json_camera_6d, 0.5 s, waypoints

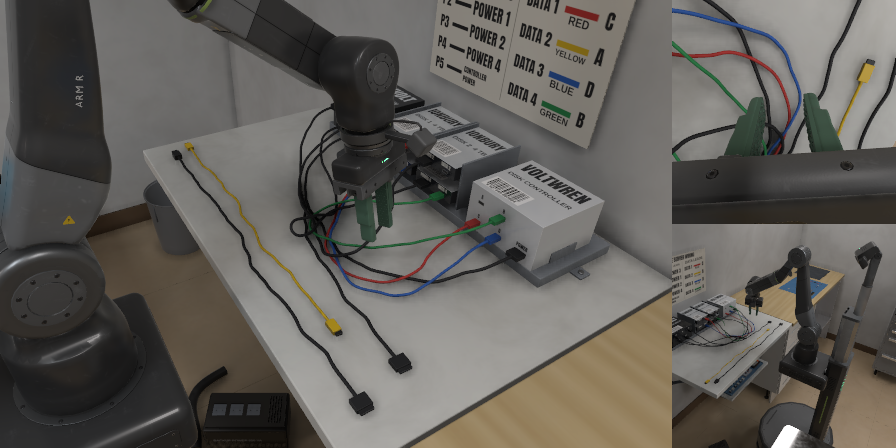R 59 2 768, 13 85 51, -60 47 -65, 33. Base. Camera 575, 1 -80 -59
{"arm": {"position": [0.059, 0.002, 0.768], "rotation": [0.789, 0.221, -0.573, -0.601, 0.472, -0.645], "gripper": 0.033}, "base": [0.000, 0.000, 0.000]}

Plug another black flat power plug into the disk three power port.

{"arm": {"position": [0.077, 0.092, 0.695], "rotation": [0.608, 0.325, -0.724, -0.788, 0.360, -0.500], "gripper": 0.033}, "base": [0.000, 0.000, 0.000]}
